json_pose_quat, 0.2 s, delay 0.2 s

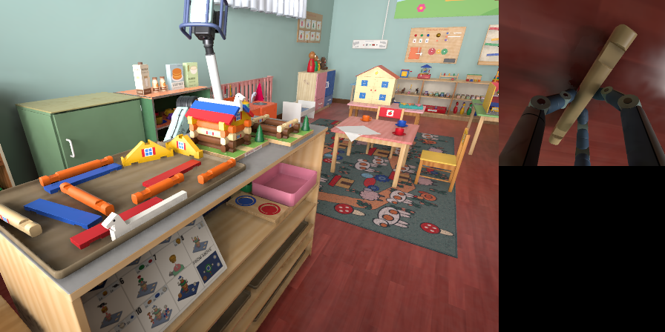R 379 118 30, 0 0 -100, 96 -28 0, 29, tips 0 -18 148, 21 13 147, -20 13 147. Base. Camera 1257 1257 1197, -77 -49 -40, -54 84 1
{"arm": {"position": [0.379, 0.118, 0.030], "rotation": [0.001, 0.800, 0.600, 0.000], "gripper": 0.029, "thumb": [0.000, -0.018, 0.148], "index": [0.021, 0.013, 0.147], "middle": [-0.020, 0.013, 0.147]}, "base": [0.000, 0.000, 0.000]}

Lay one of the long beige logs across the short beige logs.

{"arm": {"position": [0.390, 0.113, 0.109], "rotation": [-0.003, 0.800, 0.600, -0.001], "gripper": 0.014, "thumb": [0.000, 0.008, 0.134], "index": [0.011, -0.006, 0.139], "middle": [-0.011, -0.006, 0.139]}}
